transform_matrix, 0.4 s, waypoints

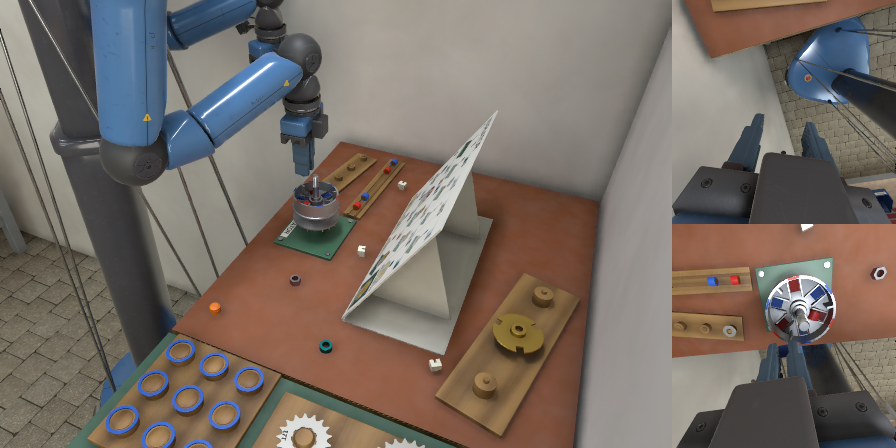R 279 -98 141, 1 3 -100, -52 -86 -3, 12. L 251 180 175, 1 0 -100, -86 -50 -1, 49. Base. Camera 170 -993 704, 15 77 -62, 98 -18 1
right matrix: 0.857 -0.516 0.015 0.279 -0.516 -0.856 0.027 -0.098 -0.001 -0.031 -1.000 0.141; gripper: 0.012
left matrix: 0.502 -0.865 0.015 0.251 -0.865 -0.502 -0.003 0.180 0.010 -0.012 -1.000 0.175; gripper: 0.049
base: 0.000 0.000 0.000

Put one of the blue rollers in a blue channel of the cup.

right matrix: 0.870 -0.493 0.014 0.264 -0.494 -0.869 0.026 -0.122 -0.001 -0.030 -1.000 0.133; gripper: 0.009
left matrix: 0.502 -0.865 0.015 0.251 -0.865 -0.502 -0.002 0.180 0.009 -0.012 -1.000 0.175
